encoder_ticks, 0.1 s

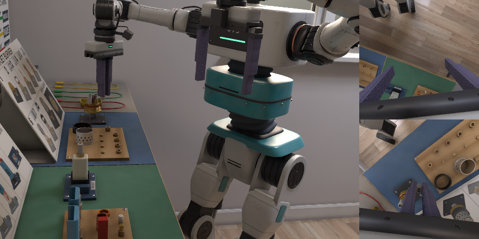R joints 100 62 -95 112 -84 92 -54, 420 -285 975, 0 1 -100, 97 25 0, 14. L joints 117 45 -92 97 112 -104 55, 439 221 1125, 0 0 -100, 0 100 0, 128. Torso joints 370. Base. Camera 1123 788 1323, -67 -68 -32, -73 68 8
3190,2748,966,3321,1095,3089,1434,14,3384,2559,1001,3154,3322,860,2672,128,370,0,0,2048

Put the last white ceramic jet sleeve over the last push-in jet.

3188,2829,972,3326,1085,3109,1359,0,3384,2559,1000,3153,3321,860,2672,128,370,0,0,2048
